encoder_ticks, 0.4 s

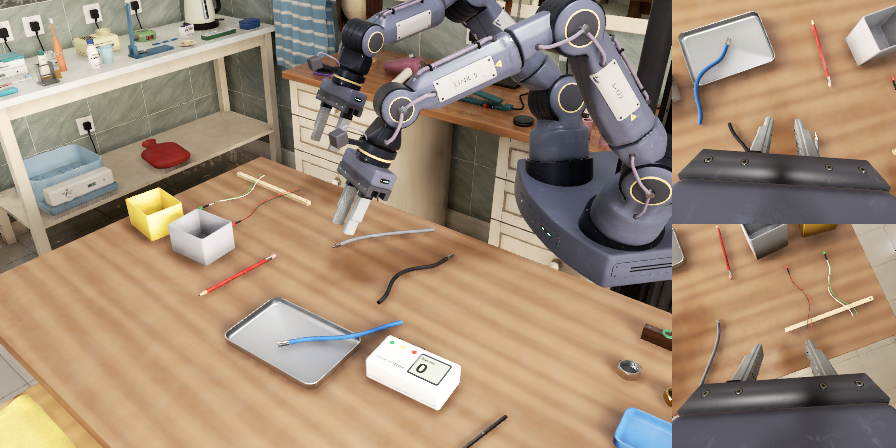R joints -5 43 25 66 -39 57 9, 648 -61 143, 41 19 -89, 41 -91 0, 60. L joints -31 43 -41 74 -2 44 20, 651 220 104, 43 14 -89, 31 -95 1, 30. Torso joints 467. Camera 782 1156 668, -10 -85 -51, -99 14 -3
1990,2540,2328,2804,1604,2699,2152,60,1691,2542,1579,2891,2030,2549,2271,30,467

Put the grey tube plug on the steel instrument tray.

2002,2532,2331,2796,1613,2711,2132,60,1545,2604,1527,2938,2017,2553,2462,30,467
